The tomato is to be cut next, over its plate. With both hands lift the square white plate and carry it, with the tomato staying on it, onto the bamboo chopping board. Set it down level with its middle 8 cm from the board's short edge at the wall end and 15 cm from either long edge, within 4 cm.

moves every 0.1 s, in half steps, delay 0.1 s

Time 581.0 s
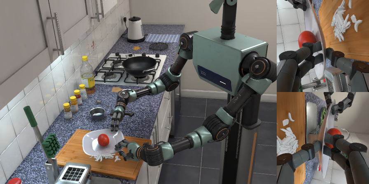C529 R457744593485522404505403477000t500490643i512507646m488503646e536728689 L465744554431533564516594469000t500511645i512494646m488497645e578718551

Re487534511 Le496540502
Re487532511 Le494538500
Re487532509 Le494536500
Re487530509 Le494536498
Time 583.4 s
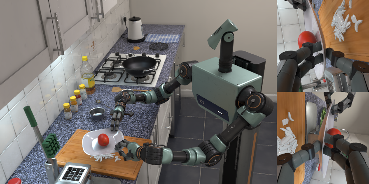C529 R457744593485522404506403477000t500490643i512507646m488503646e522757700 L465744554431533564516594470000t500511645i512494646m488497645e571754552

hold
R502496500 L502498500
R494496500502500502500 L494498500
R482496501504500502500 L482496501
R468496503508498499500 L468496501498498500500
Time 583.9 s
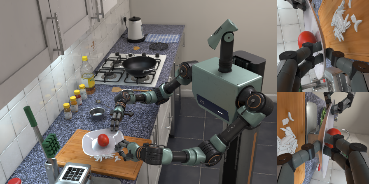C529 R456744593485523404506403476000t500490643i512507646m488503646e522757699 L464744554430533564516594470000t500511645i512494646m488497645e571754551

R458496503510498499500 L458498501
R450498504514498497500m500486493 L450498504496496500500
R444498508516498497500 L446496508
R441498513518496495500 L445496514496494498500m500517490
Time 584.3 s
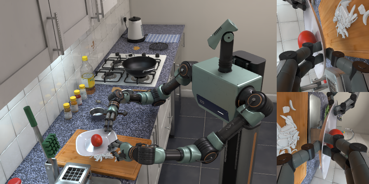C529 R447744594486530405504405470000t500490643i512507646m488503646e516756692 L455745555430534563517594469000t500511645i512494646m488497645e566747550

R437500517520496494500 L443496519496494496500
R436502523522496494500 L442496525496494496500
R436502527522494494500 L442496529494492496500
R438502531521492492500 L446498532494492494500
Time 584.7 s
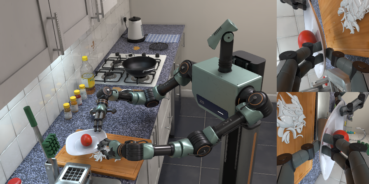C529 R433745597491542410500409458000t500489643i512506646m488503646e506750682 L442745559429537560521592468000t500511645i512494646m488497645e558736550

R448504528520494494500 L454498532494492494500
R462502523516494497500t500525485i500474484m500488494 L466496525496494496500
R477500518512496497500 L481494518496494498500
R491498509508498499500 L497494508
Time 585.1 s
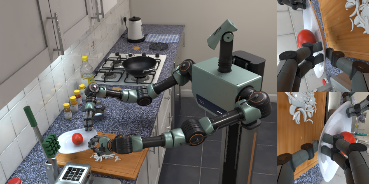C529 R421747603498553415497415447000t500488644i512506646m488502645e496740673 L431746565428542556526590466000t500511645i512495645m488497645e551719550

L506494502498498500500
hold
hold
R504498502 L508498499
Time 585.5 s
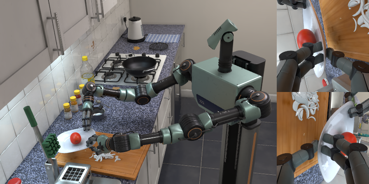C529 R419747604499555417497417445000t500488644i512507646m488503646e494738672 L429746566428543554527590466000t500511645i512495645m488497645e550714550

R504506502e496508494 L508506499e498504498
R504520502e496524494 L510518499e500526498
R506536502e498536494 L510534499e500536498
R504548500t500526483m500489494e500540494 L508544499e498530498
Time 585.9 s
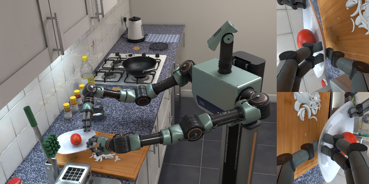C529 R419750604499555417497417445000t500488644i512507646m488503646e494740672 L429748566428543554527590466000t500511645i512495645m488497645e550716550

R504548502e500540494 L508546499e498532498
R504538502e498538494 L508536499e500538498
R506534502e498536494 L508532499e500540500
R506532502e498536494 L510530499e500540500
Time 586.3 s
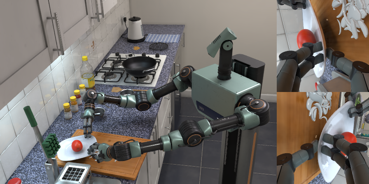C529 R419760604499555417497417445000t500488644i512507646m488503646e495750672 L429759566428543554527590466000t500511645i512495645m488497645e550723550

R506532502e496536494 L510530499e500540500
R504522502e493532493 L508520499e500544500
hold
hold
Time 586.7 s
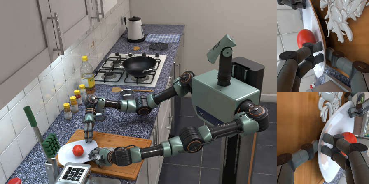C529 R420768604499555417496417445000t500488644i512507646m488503646e495758672 L429766566428543554528590466000t500511645i512495645m488497645e550732550

hold
hold
hold
R504500500502500500500 L508496499502498500500
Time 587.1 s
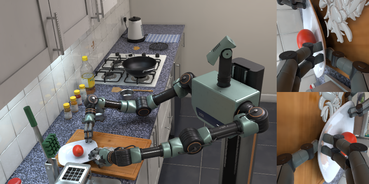C529 R419767604499555417497417445000t500488644i512507646m488503646e494758672 L429766566428543554527590466000t500511645i512495645m488497645e550733550

R504500500502502498500 L508498499504496498500
R506498500504504496500 L508498499504496498500
R506498502506504496500 L508498499504496498500t500478488i500518490m500514493
L508496501504498498500t500492497i500506498m500505498e498480496
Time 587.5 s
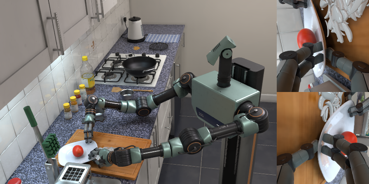C529 R419768604499556417493417445000t500488644i512507646m488503646e494758672 L429766566428543554530590468000t500511645i512495645m488497646e550733550

R502498502504500500500t500527483i500475485m500489495 L506494502t500501500i500499500m500499500e498472498
R502498502504500502500 L506492502t500502500i500498500m500498500e500486500
R500498500504500502500 L506490502t500502499i500496500m500497499e502502504
R494500502506500502500 Lt500502499i500495500m500496500e502502502
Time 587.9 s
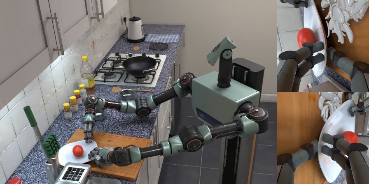C529 R419768605499557418491418443000t500489644i512506646m488503646e494758671 L429766566428543554531590470003t500515646i512494645m488496646e549729550

R488500505 L508494501
R482500505506500502500 Lt500498498
R482500505506502502500 Lt500496498
R482500505504504502500i500477487m500487494 Lt500495497m500499500
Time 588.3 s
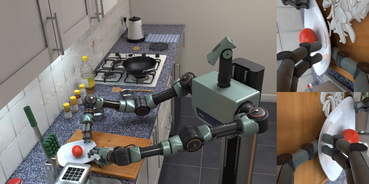C529 R416768606499559419491420441000t500489644i512506645m488504646e492755669 L429765567428543554531590470013t500521646i512490645m488492646e549729550

R483500509504504502500 Lt500494498
R483498509504504502500 Lt500494498
R485498509502504502500 Lt500494498
R491498509502504502500t500527482i500479488m500485493
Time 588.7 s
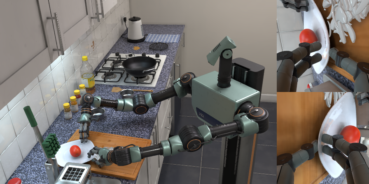C529 R412769607497561420490421440000t500489643i512505645m488505646e491751667 L429765567428543554531590470010t500518645i512490645m488491646e549729550

R493498511 Lt500499500i500497500m500496500
R497498508 Lt500501502i500496501m500495501
Lt500502502m500495501
hold
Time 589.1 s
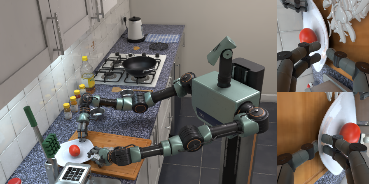C529 R410769609496561421490421440000t500489643i512504644m488506647e490749667 L429765566428543554531590470009t500514644i512488646m488489646e549729550

Ri500480490m500484492 Lm500498500
hold
Li500499500
R500498504502504500500 L508494499e504512502
R494498506 L512490497e506542504
R489498511502506502500 L517486493
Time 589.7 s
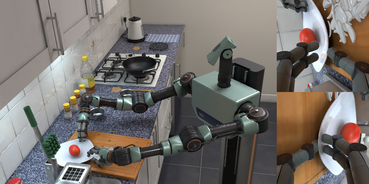C529 R410769609496561421489421440000t500489643i512505645m488506647e490749668 L429765566428543554531590470013t500516645i512485646m488485646e550730550

R487498513500506502500i500481490m500483491 L523480486
R489498519502506502500 L524472480
R492498523502506502500 L528466478
R496498526 L532462475
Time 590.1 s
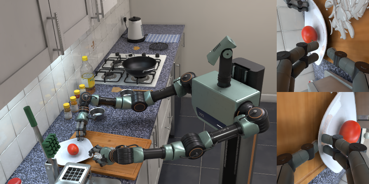C529 R407769612493561421487421440000t500489643i512504644m488506647e489747668 L432761564428543554531590470013t500516645i512485646m488485646e552742551

R500498530 L534460471
R505498532502502500500 L534458469
R509498531 L532460473
R510498529 L528464478
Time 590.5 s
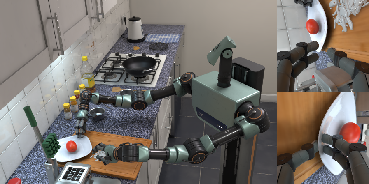C529 R406769618491561421486421441000t500489643i512505645m488506647e489747672 L438753558428543554531590470014t500516645i512485646m488485646e555748550

R510498525 L524468480
R510498519500498500500t500527482i500481491 L521474482
R507498513 L515482487
R507498507502498502500 L511486493
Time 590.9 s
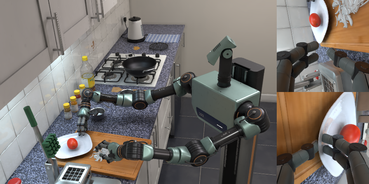C529 R407769623491561421486421441000t500489643i512505645m488506646e490749676 L443747553428543554531590470014t500516645i512485646m488485646e556750548

R504498504502498502500 L506492498
R504498502
hold
hold
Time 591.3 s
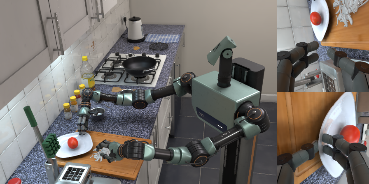C529 R407769624492560421487421441000t500489643i512505645m488506646e490748677 L444746552428543554531590470014t500516645i512485646m488485646e556750547

R504498498502500500500t500515492i500490496m500491496
R504496498t500499500i500499500m500499500
R504494498t500499500i500501500m500501500
R504492500t500498500i500503500m500503500 L504498500
R506490504t500498499i500504500m500504500
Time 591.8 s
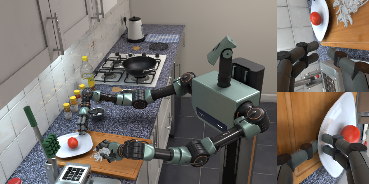C529 R407769624492561421487421440003t500486644i512506645m488506647e490748676 L444746552428543554531590470014t500516645i512485646m488485646e556750547

R511488509t500493500i500511500m500512500
R516484519500500500500t500491501i500511501
R516476529t500490502
R519462539t500497501
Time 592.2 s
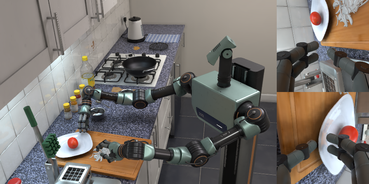C529 R409766627492561421487421440020t500479644i512516646m488516646e491749679 L444746552428543554531590470014t500516645i512485646m488485646e556750547

R524448544t500502501
R526438544
R523434542
R519444533
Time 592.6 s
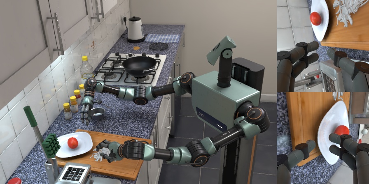C529 R413756636492561421487421440022t500479646i512518646m488519647e492748687 L444746553428543554531590470014t500516645i512485646m488485646e556750547

R514460523
R507478511
hold
hold
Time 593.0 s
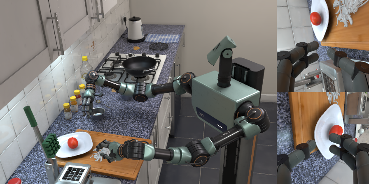C529 R415749641492561421487421440022t500480646i512518646m488519647e493745691 L444746553428543554531590470014t500516645i512485646m488485646e556750547

hold
R506496500
hold
hold
hold
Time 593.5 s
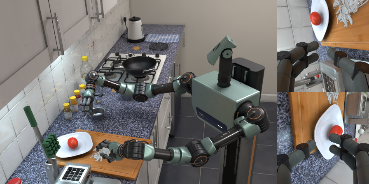C529 R415749640492561421487421440022t500480646i512518646m488519647e493745691 L444746552428543554531590470014t500516645i512485646m488485646e556750547

hold
hold
hold
hold
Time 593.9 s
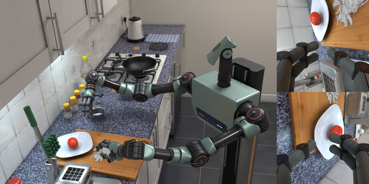C529 R415749640492561421487421440022t500480646i512518646m488519647e493745691 L444746553428543554531590470014t500516645i512485646m488485646e556750547

hold
hold
hold
hold
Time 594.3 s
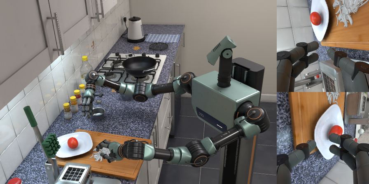C529 R415749640492561421487421440022t500480646i512518646m488519647e493745691 L444746553428543554531590470014t500516645i512485646m488485646e556750547

done
